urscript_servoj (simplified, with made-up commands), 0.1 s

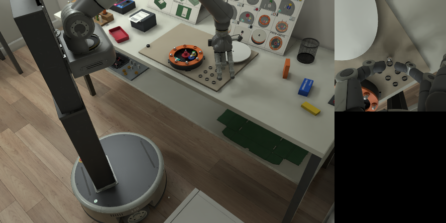R joints 6 57 -7 85 -9 46 87, 662 -127 885, -3 -6 -100, -34 -94 7, 18, tips 0 -22 158, 30 124 157, 0 19 161, -30 125 157. Torso joints 881. Base. Camera -29 -1152 1847, 24 65 -72, 90 -43 -9
servoj([0.0976, 0.9955, -0.1164, 1.4842, -0.1561, 0.7972, 1.5129])
rq_move(224)
set_thumb([0.000, -0.022, 0.158])
set_index([0.030, 0.124, 0.157])
set_middle([0.000, 0.019, 0.161])
set_ring([-0.030, 0.125, 0.157])
set_torso([0.881])
set_base([0.000, 0.000, 0.0000])

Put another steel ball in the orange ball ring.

servoj([0.0971, 0.9956, -0.1174, 1.4881, -0.1553, 0.7849, 1.5128])
rq_move(223)
set_index([0.030, 0.124, 0.158])
set_middle([0.000, 0.020, 0.161])
set_ring([-0.030, 0.124, 0.158])
